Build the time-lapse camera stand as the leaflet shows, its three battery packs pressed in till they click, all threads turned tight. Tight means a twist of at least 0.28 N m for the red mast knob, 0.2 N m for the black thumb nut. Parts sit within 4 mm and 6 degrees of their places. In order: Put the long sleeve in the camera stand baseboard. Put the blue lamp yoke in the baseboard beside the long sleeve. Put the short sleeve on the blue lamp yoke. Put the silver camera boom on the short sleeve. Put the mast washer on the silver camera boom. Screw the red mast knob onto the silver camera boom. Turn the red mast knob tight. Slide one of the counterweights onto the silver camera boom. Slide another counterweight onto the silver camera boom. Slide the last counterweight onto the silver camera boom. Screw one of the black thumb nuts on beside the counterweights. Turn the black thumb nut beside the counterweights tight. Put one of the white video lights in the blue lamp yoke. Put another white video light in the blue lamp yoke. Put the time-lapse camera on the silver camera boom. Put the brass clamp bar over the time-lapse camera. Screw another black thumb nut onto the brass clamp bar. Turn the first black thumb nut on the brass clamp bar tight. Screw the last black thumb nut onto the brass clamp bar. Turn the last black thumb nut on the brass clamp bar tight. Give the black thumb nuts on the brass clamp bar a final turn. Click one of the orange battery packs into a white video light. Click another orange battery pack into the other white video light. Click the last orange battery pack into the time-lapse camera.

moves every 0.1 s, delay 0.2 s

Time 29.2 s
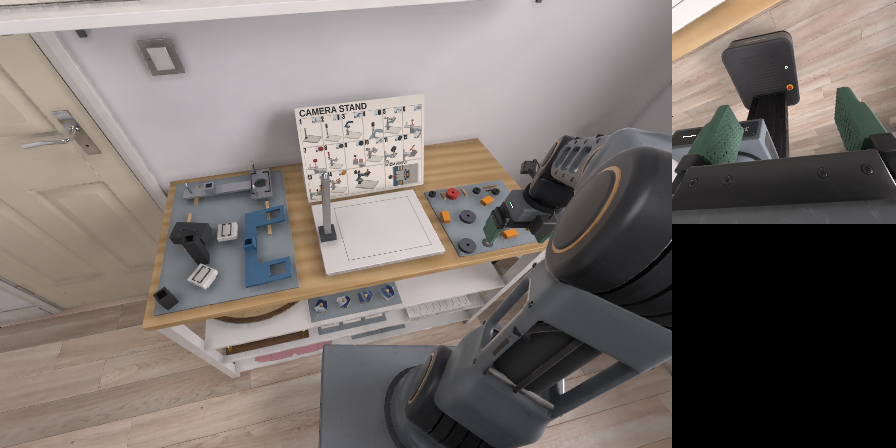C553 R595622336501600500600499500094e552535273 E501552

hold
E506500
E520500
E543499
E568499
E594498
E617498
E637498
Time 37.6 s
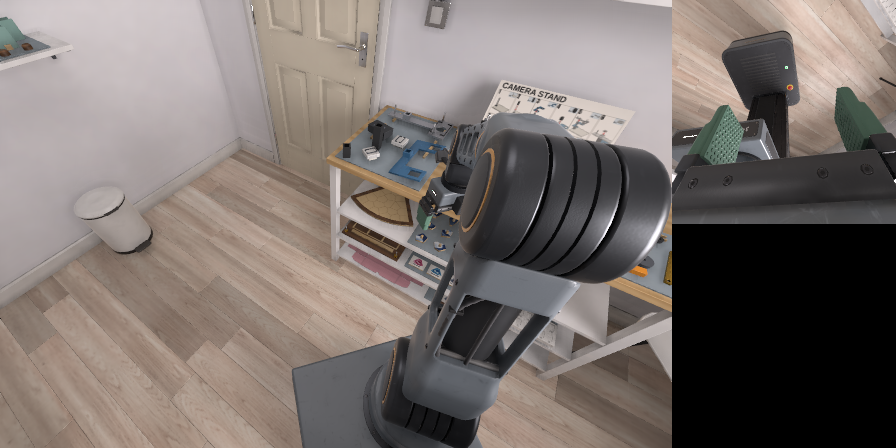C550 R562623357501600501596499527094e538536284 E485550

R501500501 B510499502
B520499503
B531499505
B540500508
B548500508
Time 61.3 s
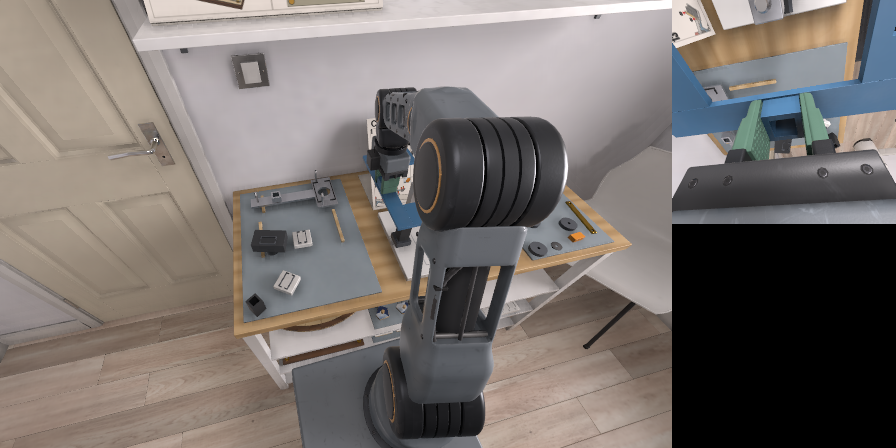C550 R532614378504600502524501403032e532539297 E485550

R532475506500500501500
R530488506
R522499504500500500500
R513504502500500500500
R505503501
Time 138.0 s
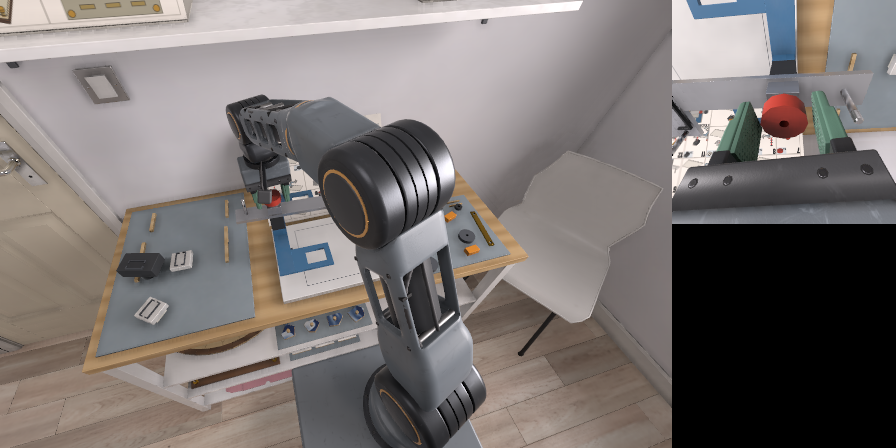C550 R463615364500600500407500463053e511543298 E485550

hold
hold
hold
R500500500500504500500
R500500500500523500500
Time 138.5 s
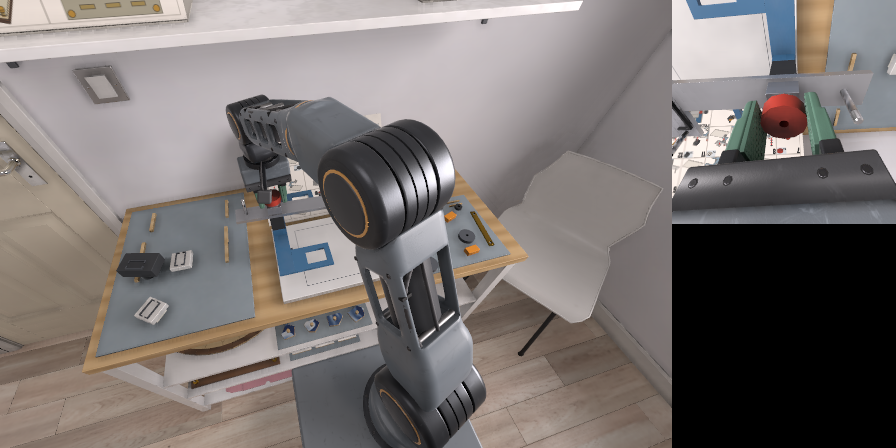C550 R463615364500600500407500463040e511543298 E485550

R500500500500544500500
R500500500500553499500
R500500500500555499500
R500500500500555499500
R501500500500555499500
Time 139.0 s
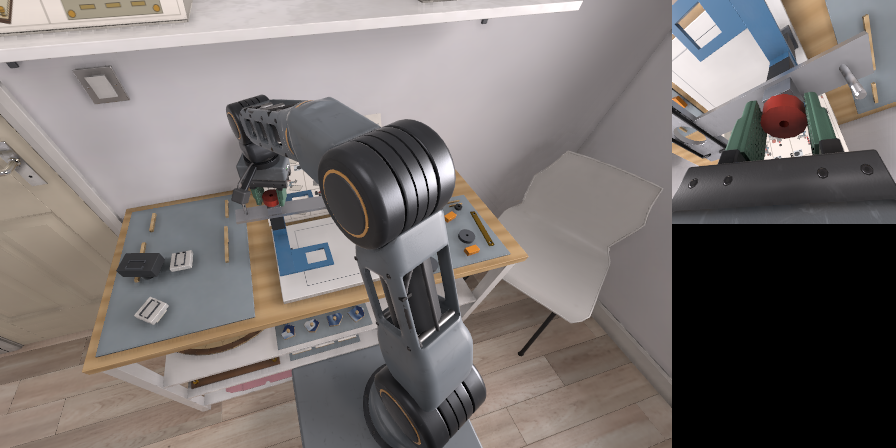C550 R463615364500600500401500516040e511543298 E485550

R501500500500555499500
R501500500500555499500
R501500500499555499500
R501500500499555499500
R501500500499556499500
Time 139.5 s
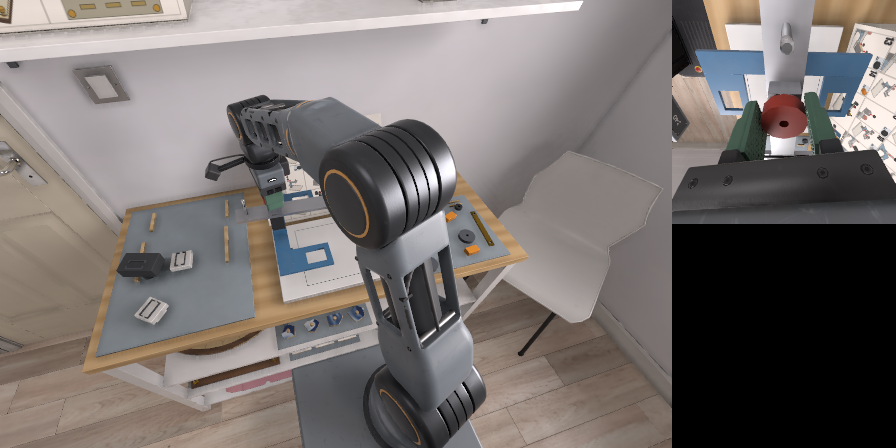C550 R463615364499600501463499593040e512543297 E485550

R501500500499555499500
R501500500499555499500
R501500500500555499500
R500500500500555499500
R500500500500555499500
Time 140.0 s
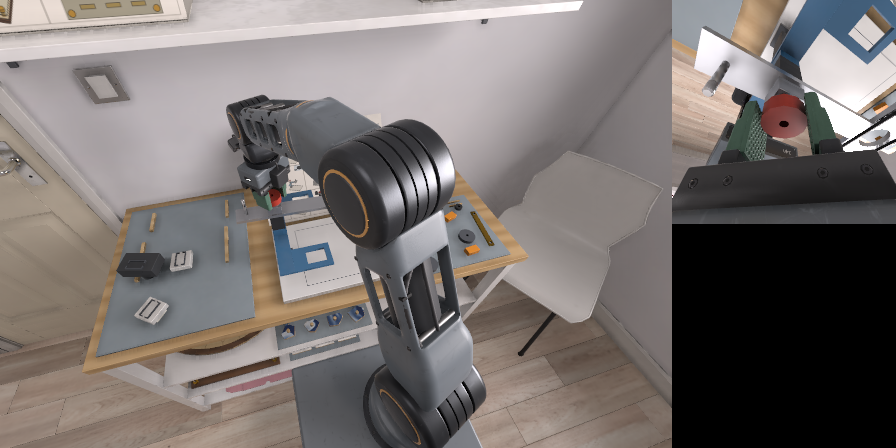C550 R463615364500600500561500579040e512543298 E485550

R500500500500555499500
R501500500500555499500
R501500500500555499500
R500500500500555499500
R500500500500556498500
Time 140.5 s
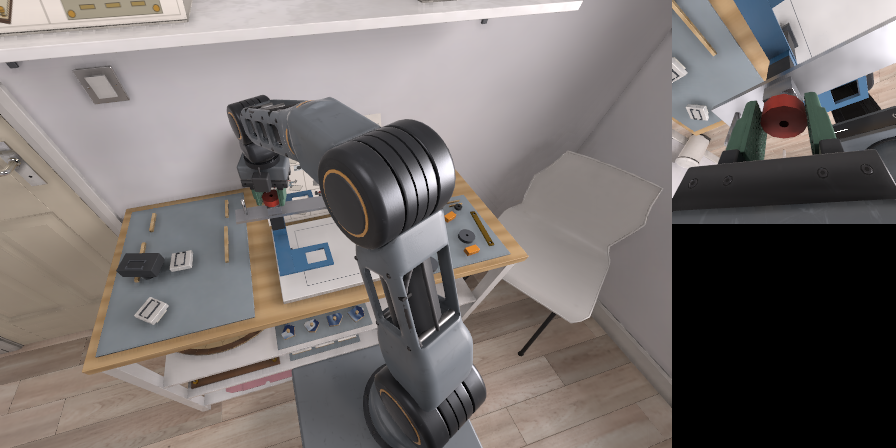C550 R463615364499600500599501488040e512543298 E485550

R500500500499555498500
R500500500499555499500
R500500500499555499500
R500500500500555499500
R500500500500555500500
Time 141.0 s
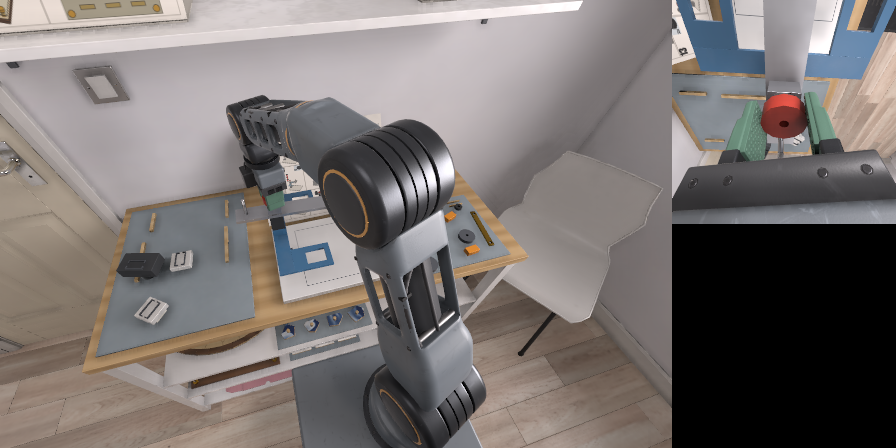C550 R463615364500600501540501408040e511543298 E485550

R500500500500555500500
R500500500500552500500
R500500500500533500500
hold
hold
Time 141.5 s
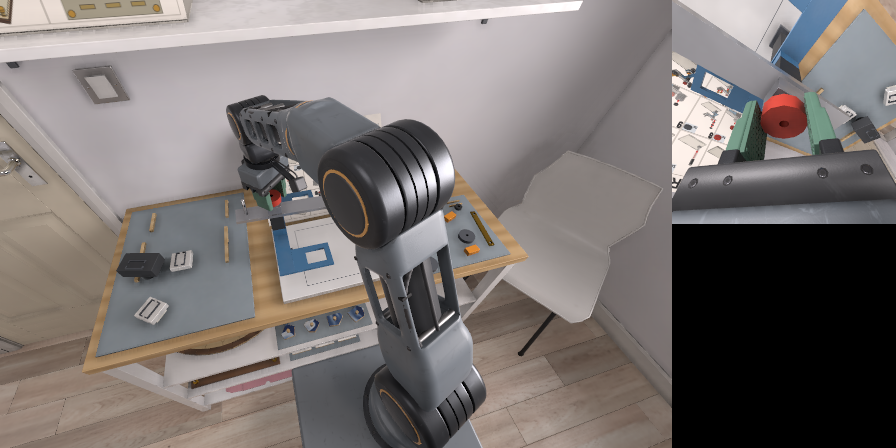C550 R463615364500600500443500418040e511543298 E485550

hold
R500500500500500500513
hold
hold
hold
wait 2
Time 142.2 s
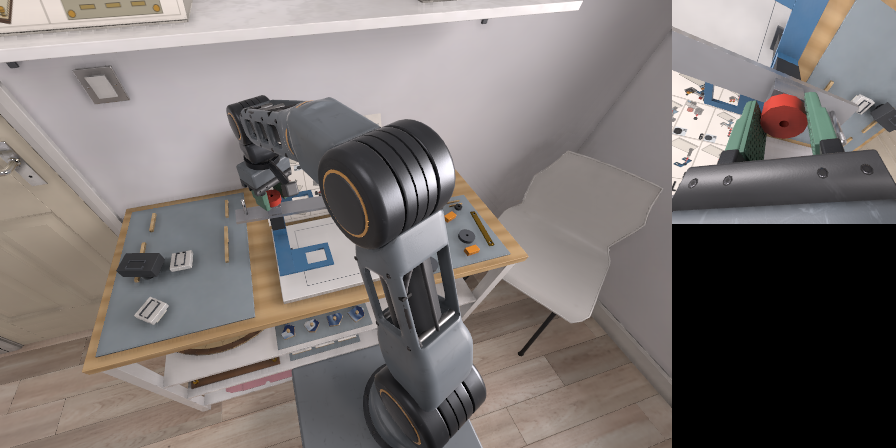C550 R463615364500600500435500424045e511543298 E485550

R500500500500488500500
R500500500500466500500
R500500500500450500500
R500500500500445500500
R500500500499445500500
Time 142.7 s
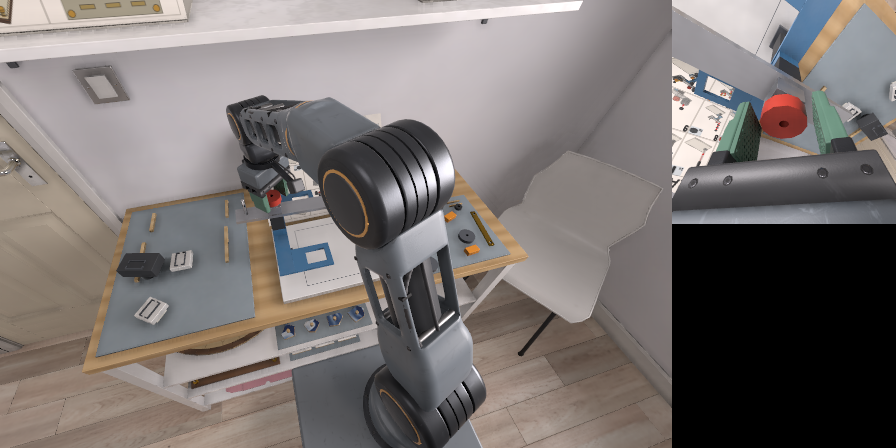C550 R463615364500600500455500411053e511543298 E485550

R500500500499445501500
R500500500500445501500
R501499500500445501500
R500499500500445500500
R500500501500445500500
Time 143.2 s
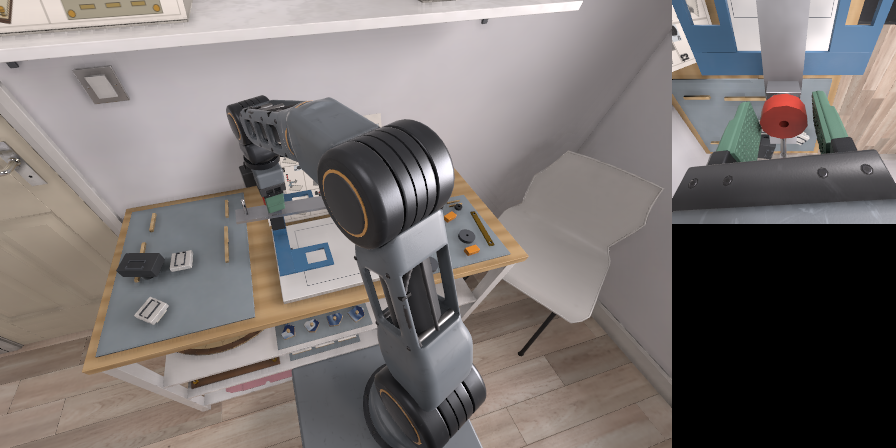C550 R463615364500600500554500416053e511543298 E485550

R500500500499445500500
R500500500499446501500
R500500500500445501500
R501500500500445500500
R500500500500445500500
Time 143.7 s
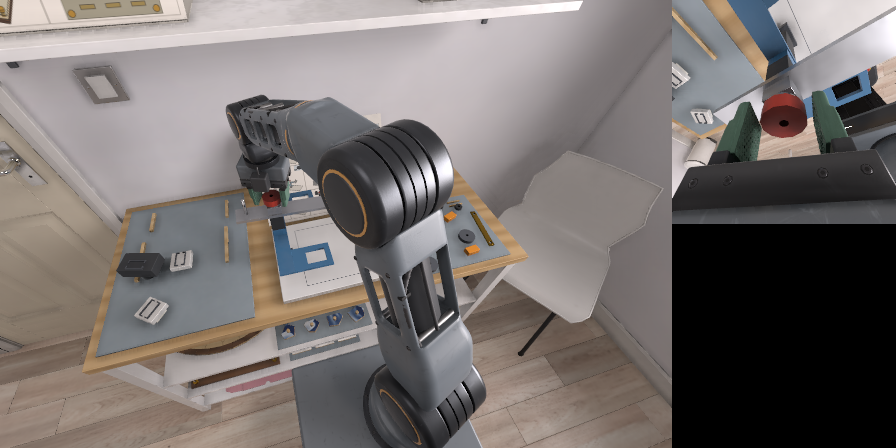C550 R463615364500600500600500503053e511543298 E485550

R500500500500445501500
R500500500500445501500
R500500500500445500500
R500500500500445500500
R500500500499445500500
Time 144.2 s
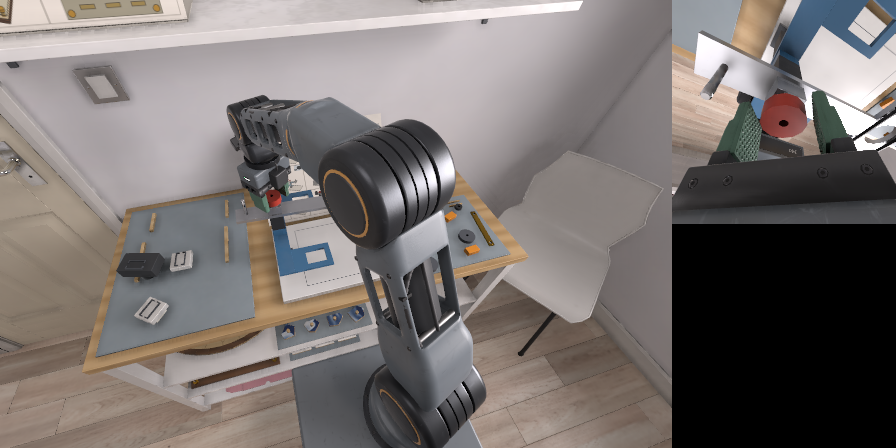C550 R463615364500600500549500587053e511543298 E485550

R500500500499445500500
R500500500500445501500
R500500500500445501500
R501499500500445501500
R500500500500445500500
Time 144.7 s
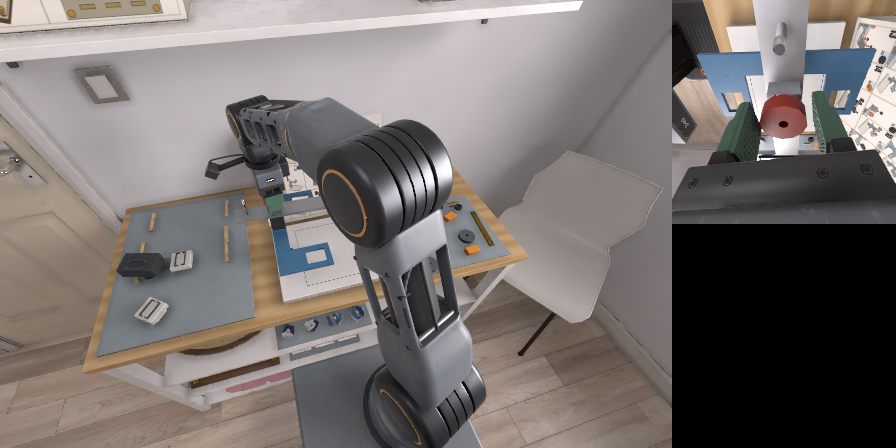C550 R463615364500600500450500586053e511543298 E485550

R500500500500445500500
R500500500500445501500
R500500500500445501500
R500500500500458500500
R500500500500480500500
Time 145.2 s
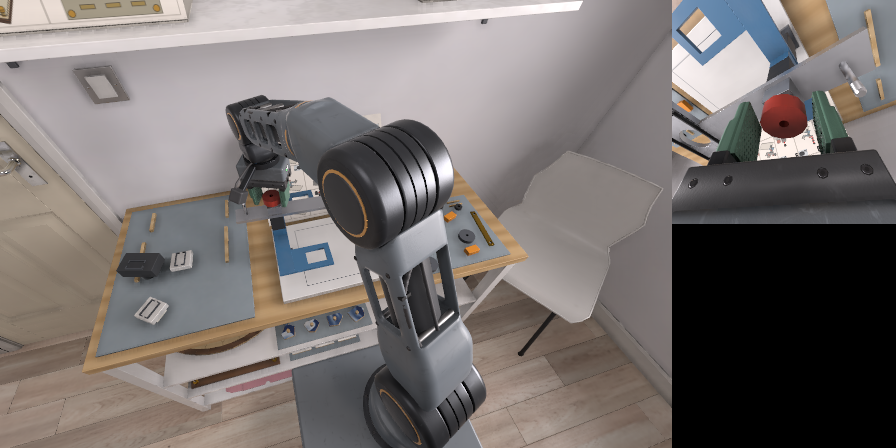C550 R463615364500600500400500501053e511543298 E485550

hold
hold
hold
R500500500500500500479
hold
hold
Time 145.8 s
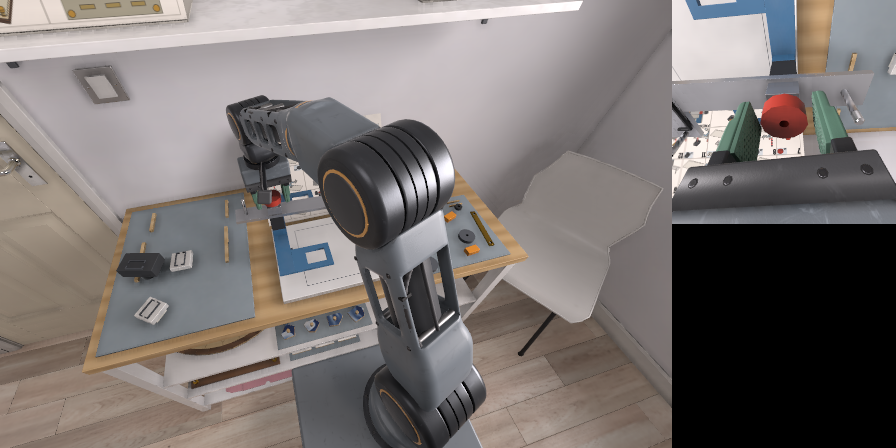C550 R463615364500600500407500463053e511543298 E485550

hold
hold
hold
hold
hold
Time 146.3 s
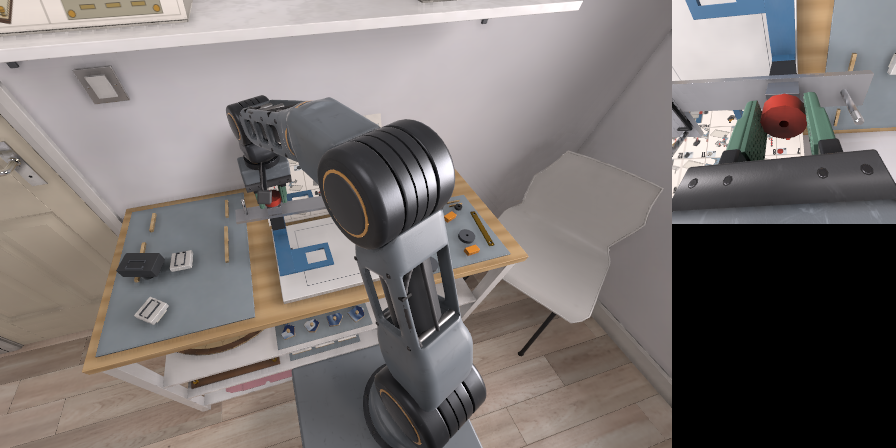C550 R463615364500600500407500463039e511543298 E485550

R500500500500512500490
R500500500500534500500
R500500500500550500500
R500500500500555499500
R500500500500555499500
R500500500500555499500
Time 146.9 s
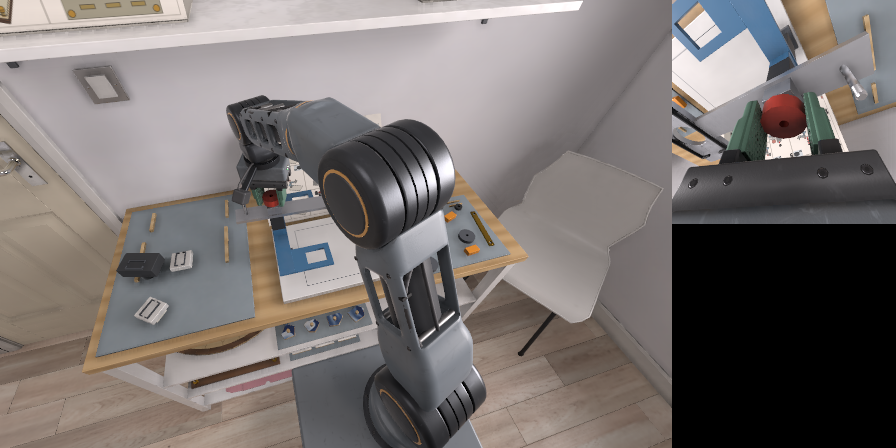C550 R463615364500600500401500516039e511543298 E485550

R501500500500555499500
R501500500500555499500
R501500500500555499500
R500500500500555499500
R500500500500555499500
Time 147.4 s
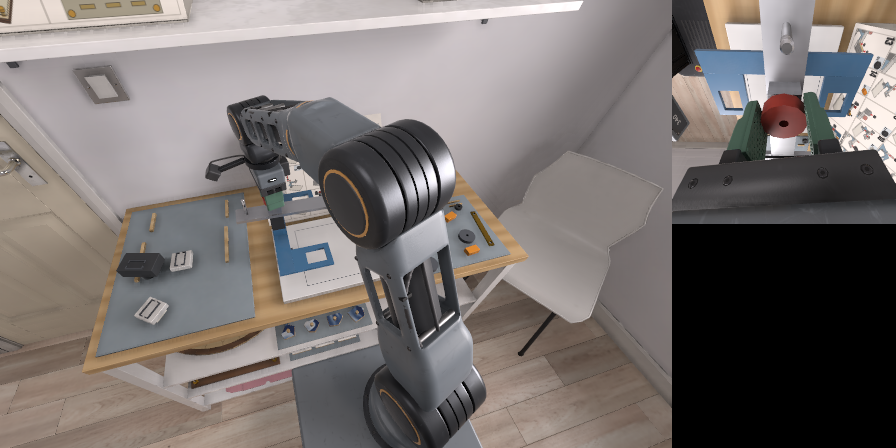C550 R463615364500600500463499593039e512543298 E485550

R500500500499555499500
R500500500499555499500
R500500500500556499500
R500500500500555499500
R500500500500555499500
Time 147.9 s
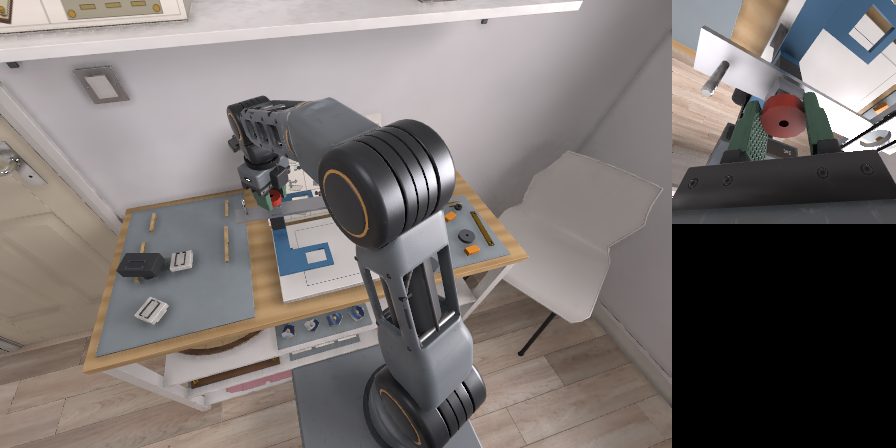C550 R463615364500600501561500579038e511543298 E485550

R500500500500555499500
R500500500500555499500
R500500500500555499500
R500500500500555499500
R500500500499555499500
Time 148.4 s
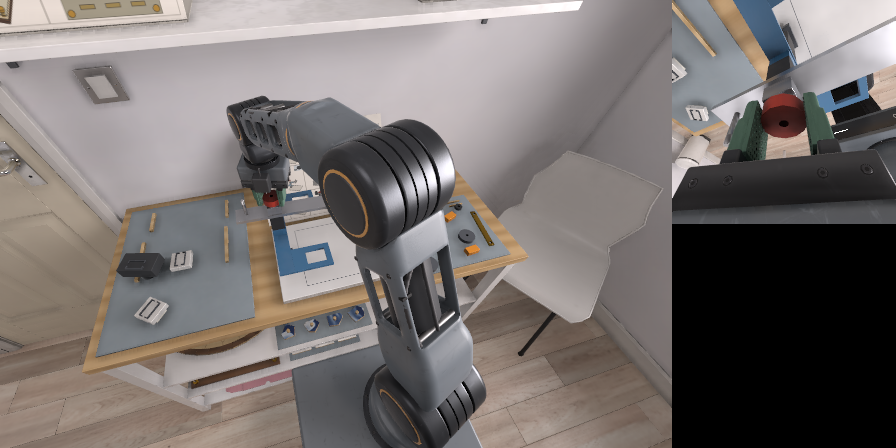C550 R463615364500600501599500488038e511543298 E485550

R501500500499556499500
R501500500500556499500
R501500500500555499500
R501500500499555499500
R501500500499555498500
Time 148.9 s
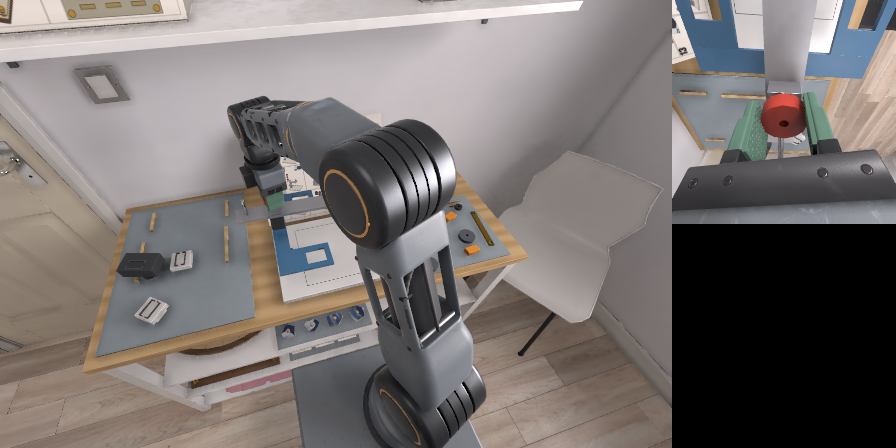C550 R463615364499600501540501408038e512543298 E485550

R501500500499555498500
R500500500499555499500
R500500500499543499500
R500500500499521499500
R500500500500506500500
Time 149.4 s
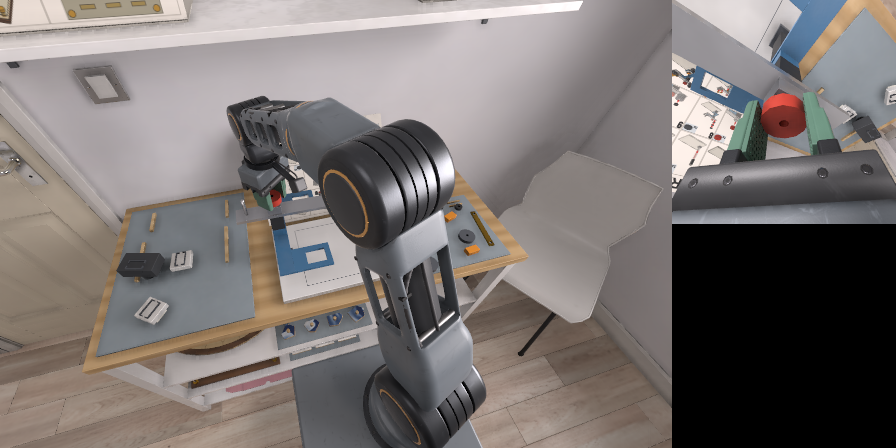C550 R463615364500600501444500417038e511543298 E485550

hold
hold
R500500500500500500515
hold
hold
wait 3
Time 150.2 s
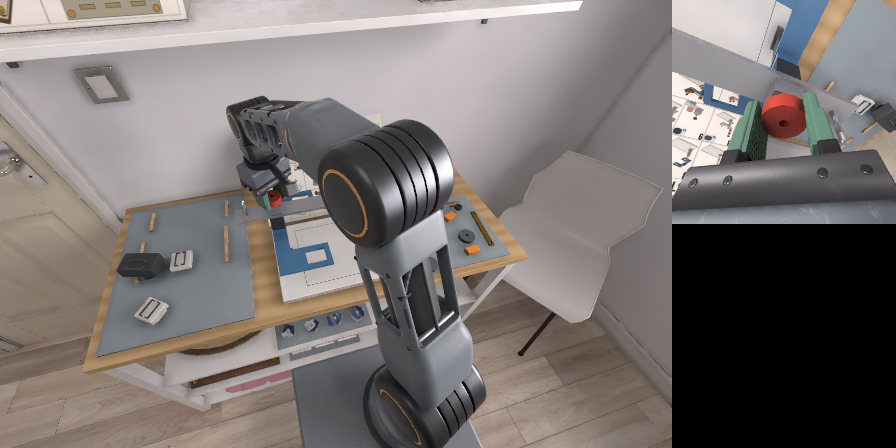C550 R463615364500600500435500424041e511543298 E485550

R501500500500488500500
R501500500500466500500
R500500500500451500500
R500500500499447500500
R500500500499446501500
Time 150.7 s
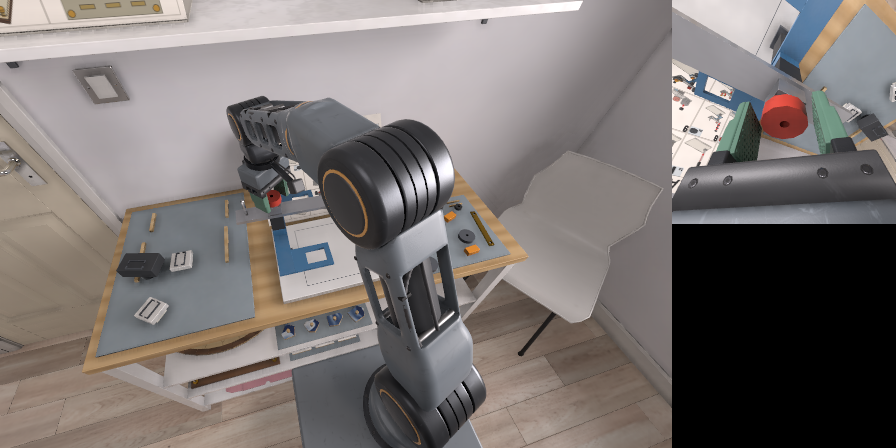C550 R463615364500600500455500411053e511543298 E485550

R500500500500446501500
R500499500500446501500
R500499500500446500500
R500500500500446500500
R500500500499446500500
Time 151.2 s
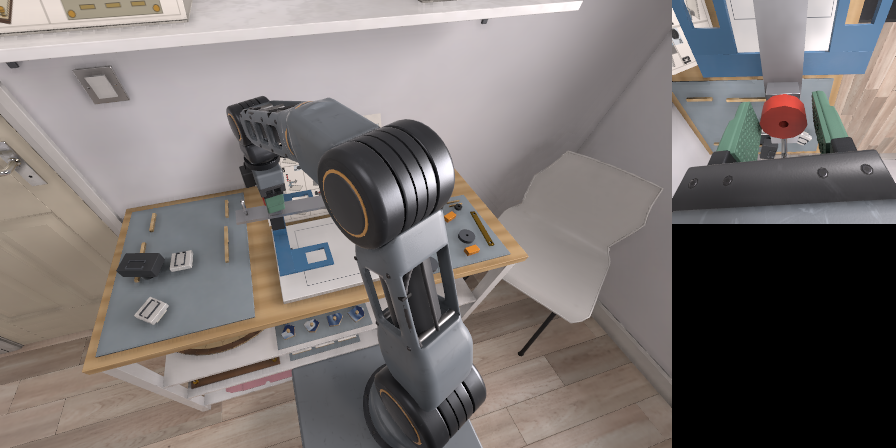C550 R463615364500600500552500414053e511543298 E485550

R500500500499446501500
R500500500500447501500
R500500500500447501500
R500500500500446500500
R500500500500446500500
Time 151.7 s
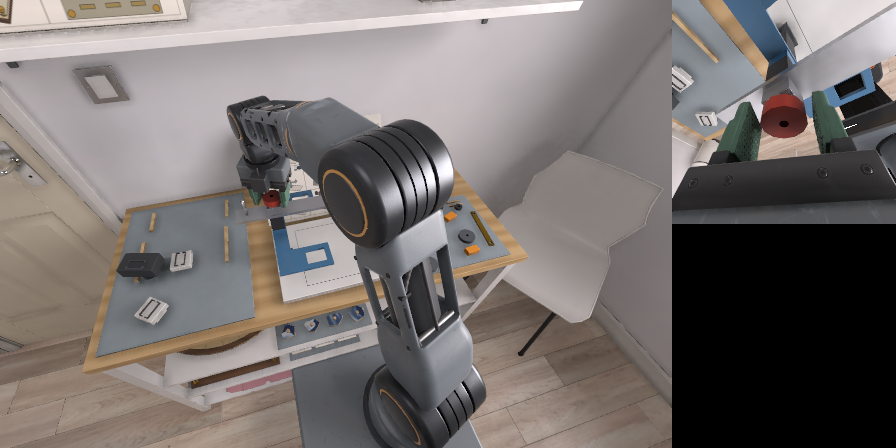C550 R463615364500600500600500498053e511543298 E485550

R500500500500446500500
R500500500500446500500
R500500500499446501500
R500500500499446501500
R501500500500446500500
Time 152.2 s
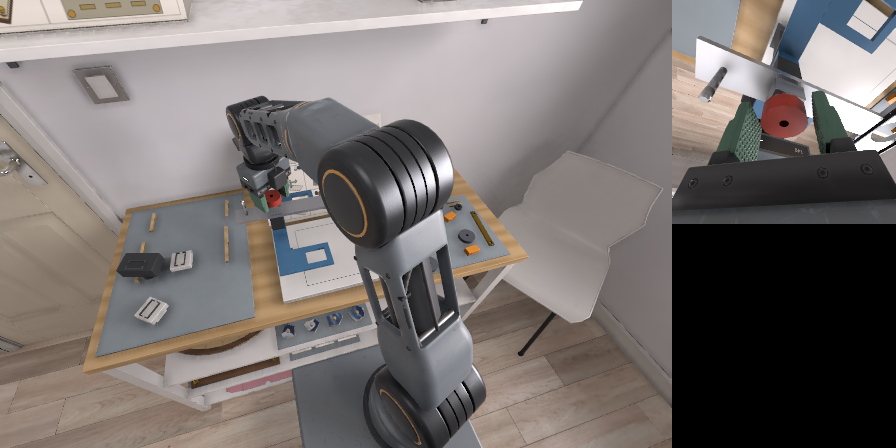C550 R463615364501600500554499584053e511543298 E485550

R500500500500446500500
R500500500500446501500
R500500500500447501500
R500500500500447501500
R500500500500458500500
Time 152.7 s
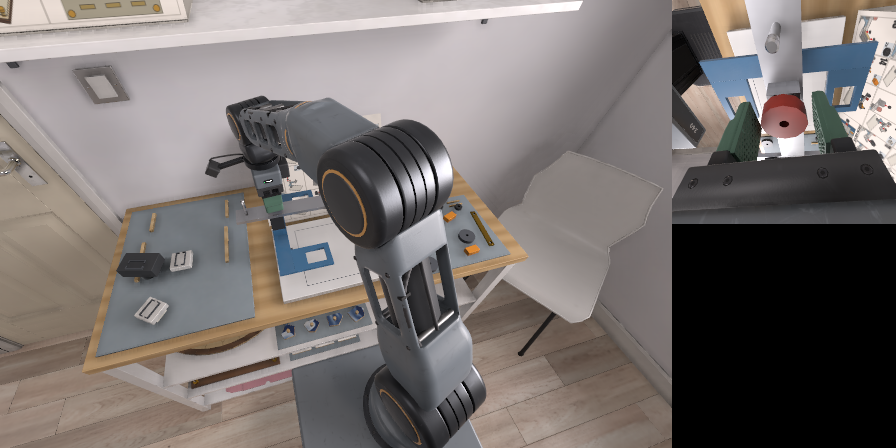C550 R463615364500600500457500590053e511543298 E485550

R500500500500480500500
R500500500500495500500
hold
hold
R500499500500500500479
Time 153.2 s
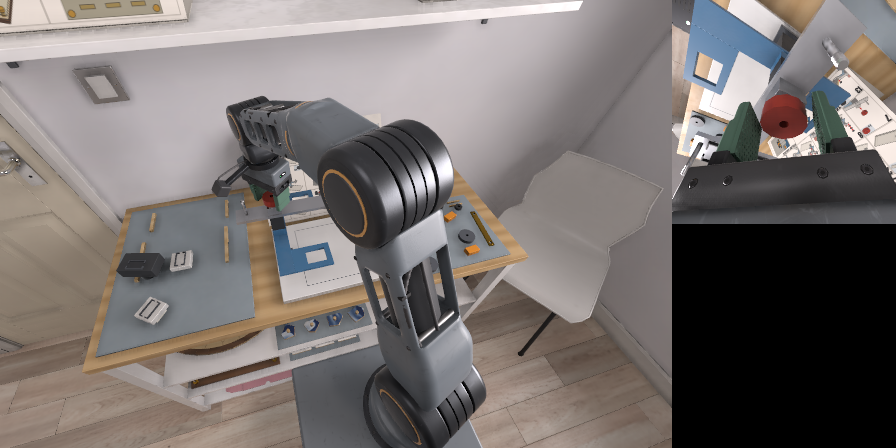C550 R463615364500600500414500552053e511543298 E485550

hold
hold
hold
hold
hold
R500500500500512500500
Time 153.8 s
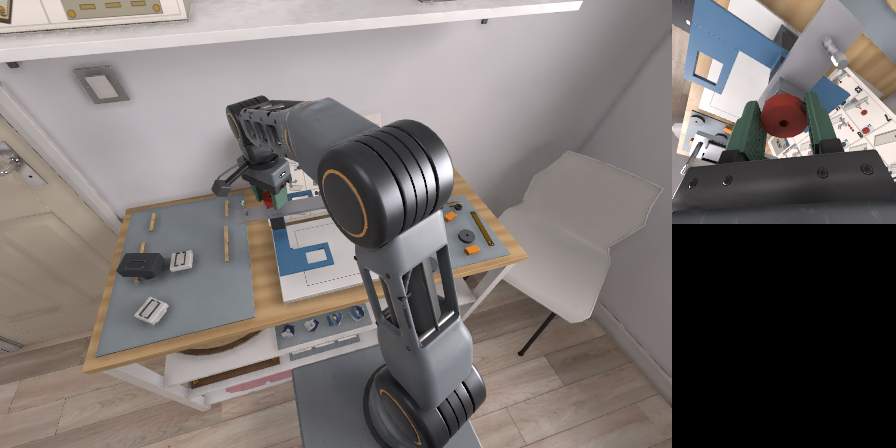C550 R463615364500600500414500552040e511543298 E485550

R500500500500532500500
R501500500500546500490
R501500500500550499500
R501500500500550499500
R501500500500551499500
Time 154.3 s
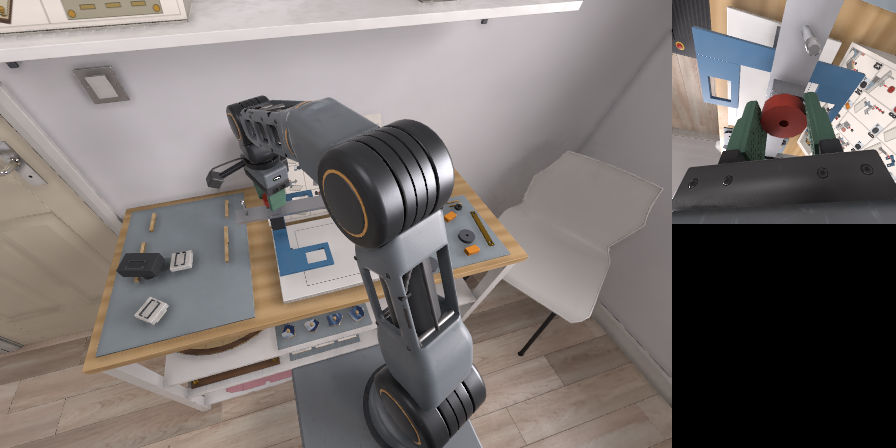C550 R463615364500600500442500581040e511543298 E485550

R501500500500551499500
R501500500500551499500
R500500500500551499500
R500500500500551499500
R500500500500540500500
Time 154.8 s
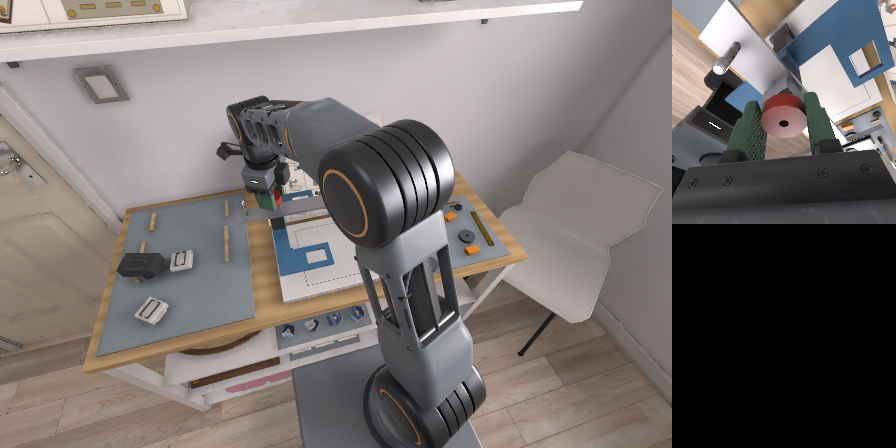C550 R463615364500600500532500595040e511543298 E485550

R500500500500519500500
R500500500500505500500
hold
hold
R500500500500524500500
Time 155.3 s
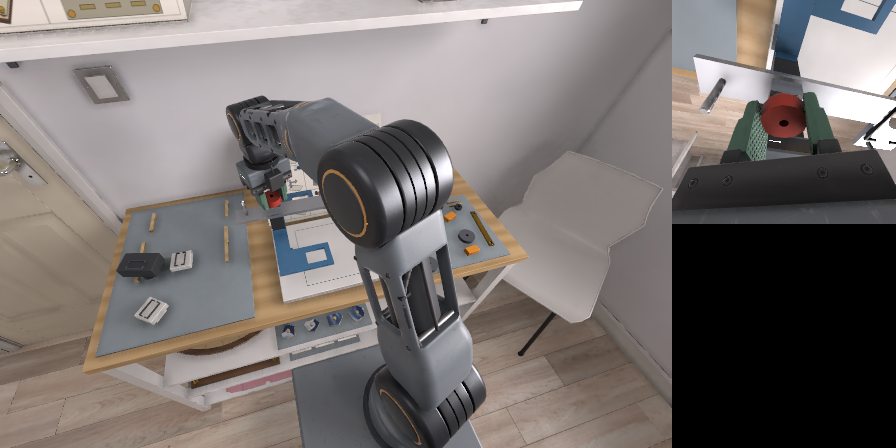C550 R463615364501600500577500564038e511543298 E485550

R500501500500549500500
R500501500500558500500
R500501500500554499500
R500501500500534499500
R500500500500514500490
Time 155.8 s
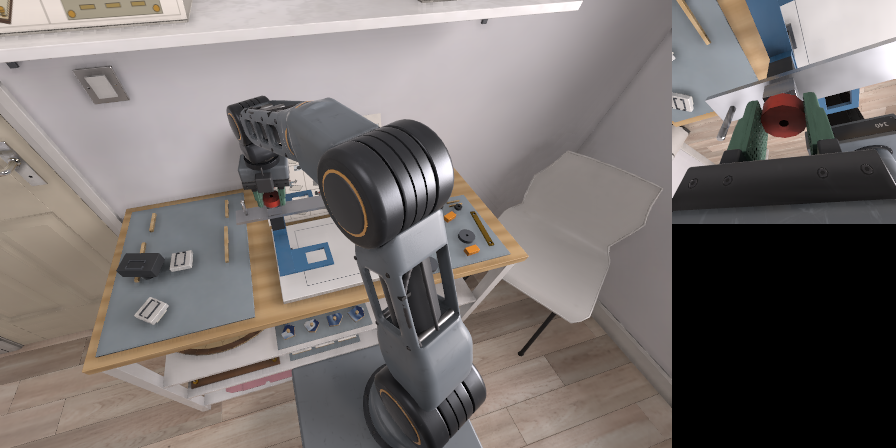C550 R463615364500600500600500503038e511543298 E485550

R500500500500504500490
hold
hold
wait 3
R500500500500502500526
hold
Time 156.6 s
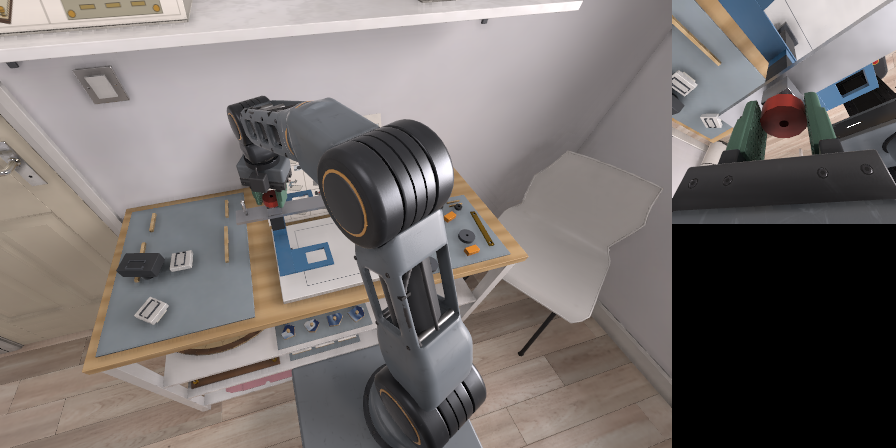C550 R463615364500600500599500484040e511543298 E485550

hold
hold
hold
hold
R500497500
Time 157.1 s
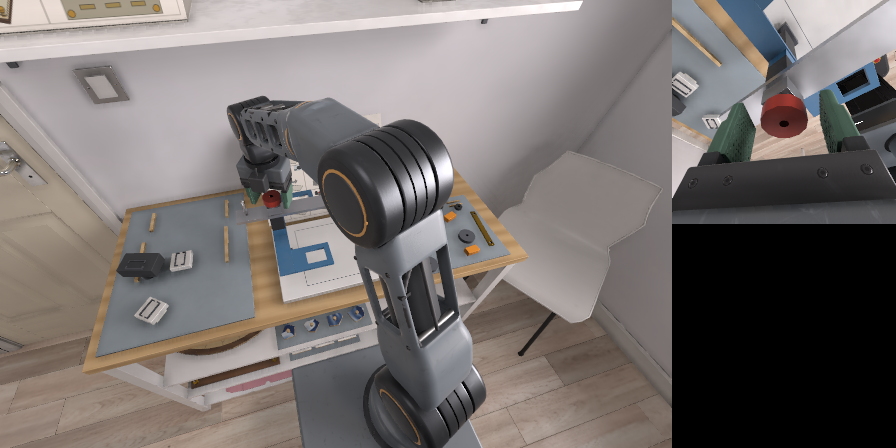C550 R463615364500600500598500482066e511543298 E485550

R500492500
R503484499
R507477498
R516475496
R529479493
R541485489500501499500
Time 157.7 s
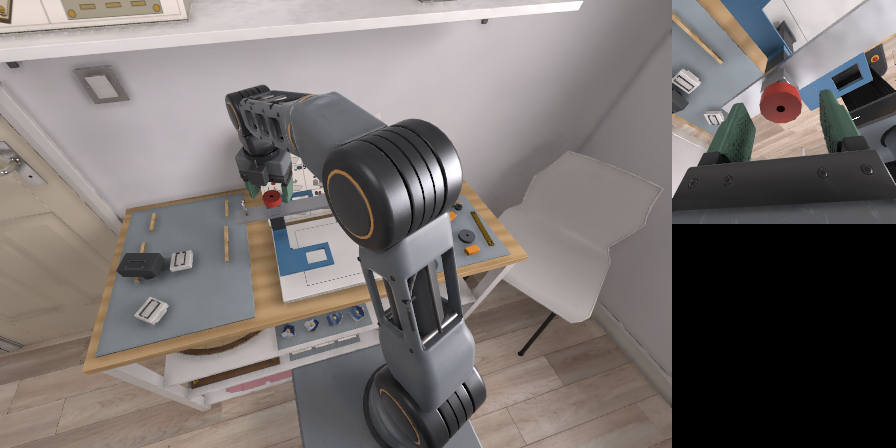C550 R464609364500600500598500482066e513542296 E485550

R549488488
R552490487500501500500
R553490487
R553490486500501500500
R552491486
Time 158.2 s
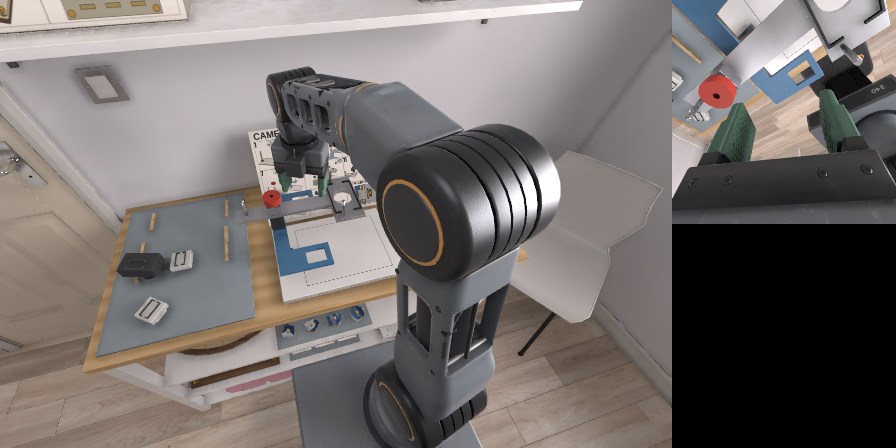C550 R487600358500600500598500481066e525536284 E485550

R551494488
R549501491499501499500
R544513495
R539527500500501499500
R535537504
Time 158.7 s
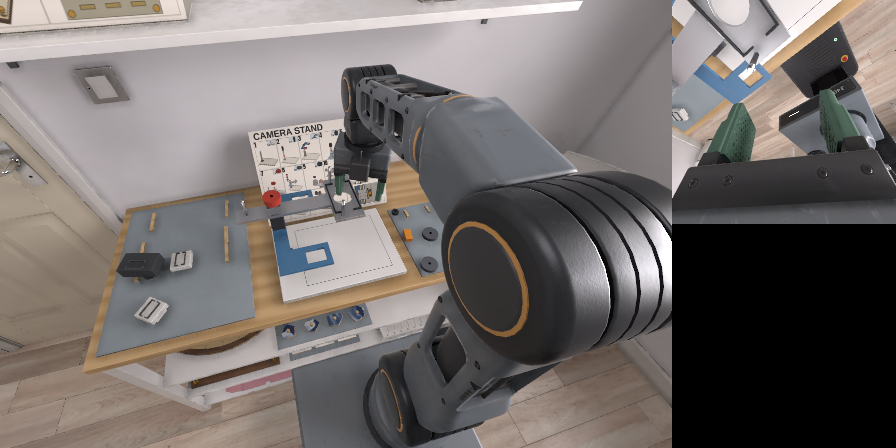C550 R514597352500600500598500479066e532534270 E485550

R532543506500501500500
R532545507500501500500
R532545508500501499500
R532546508500501499500
R531546507
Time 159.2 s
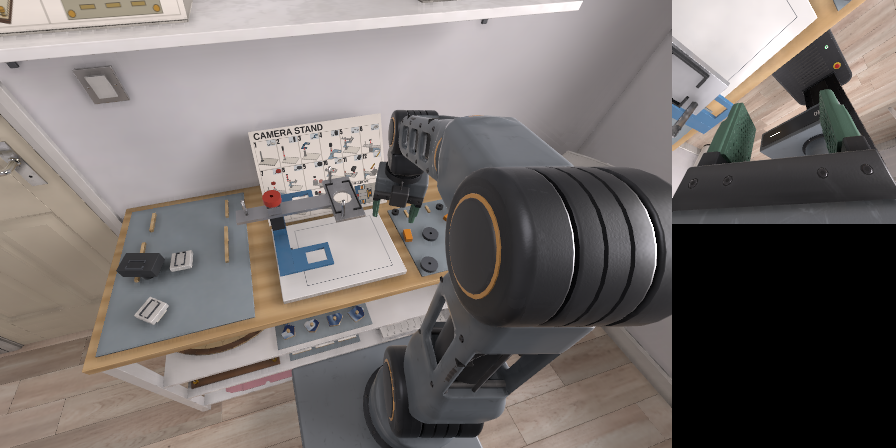C550 R534616354500600500598500478066e533534275 E485550

R532545507501501500500
R532545507
R532546507500501499500
R532546507500501499500
R531545507
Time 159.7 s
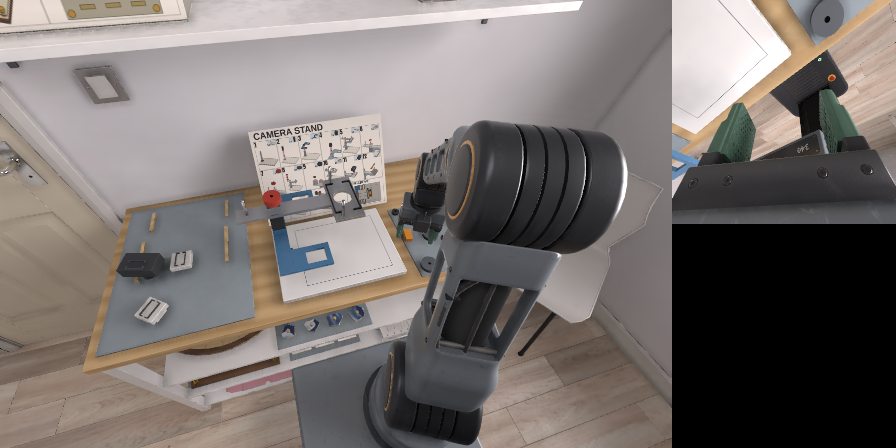C550 R551641358500600500597500476066e538538292 E485550

R530542507501501500500
R525536506
R517526504500501499500
R510515502
hold
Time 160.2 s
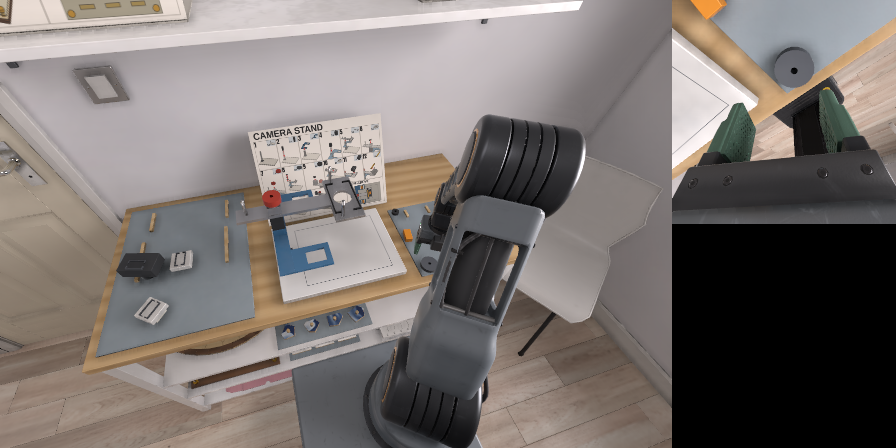C550 R567663361500600500597500475066e548548310 E485550

hold
hold
hold
R500505500
R500512501
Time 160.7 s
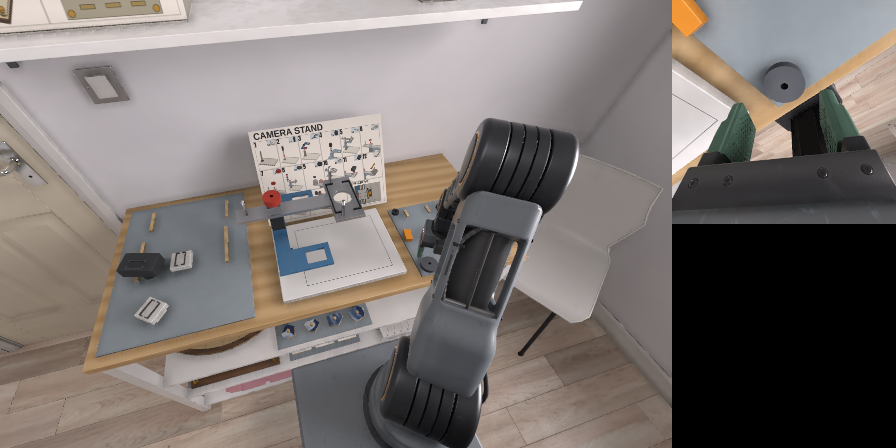C550 R569667361501600500597499474066e550550313 E485550

R500519501500499501500
R501523501
R501522500
R500518500
R500512500
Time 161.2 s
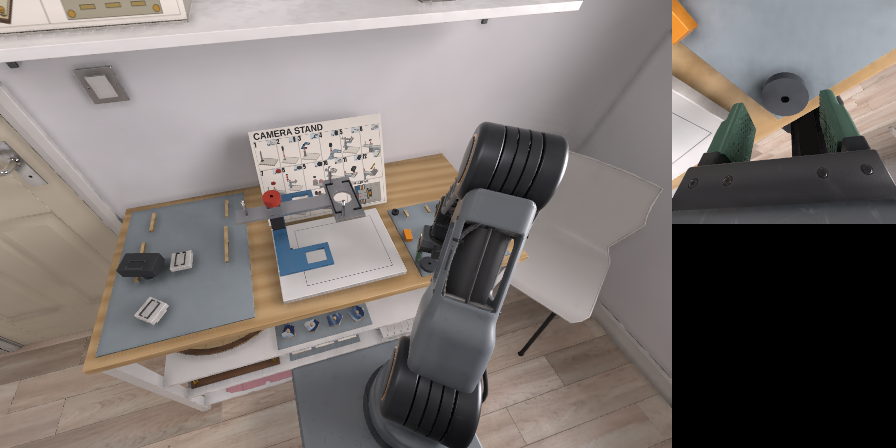C550 R569674362500600500597500475066e552554317 E485550

R500506500
R500503500
hold
hold
hold
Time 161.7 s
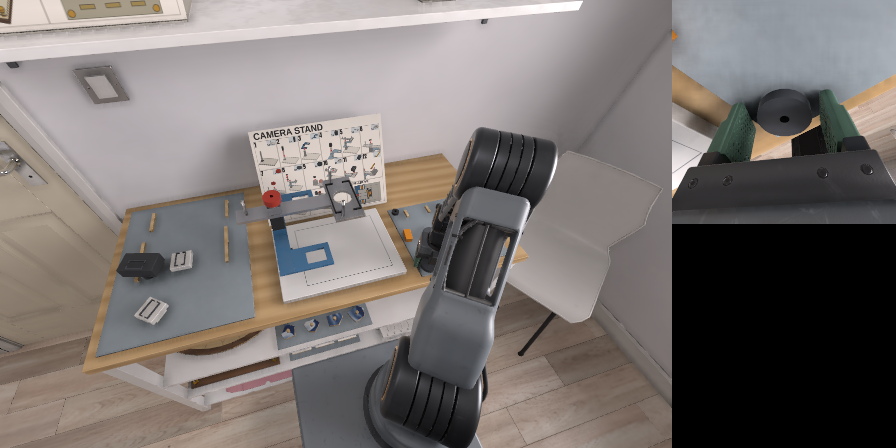C550 R569680362500600500597500475066e554558321 E485550

R500499500500500500460
R500499500500500500460
R500500500500500500460
hold
R500500500500500500460
R500500500500500500460
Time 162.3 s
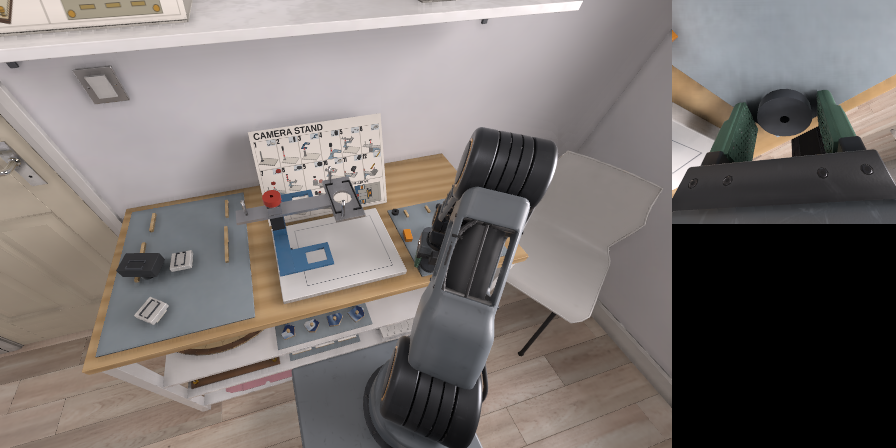C550 R569680362500600500597500475057e553558320 E485550

R500500500500500500490
R500500500500500500490
R500500500500500500490
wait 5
R500494500
R499486500
R494474500
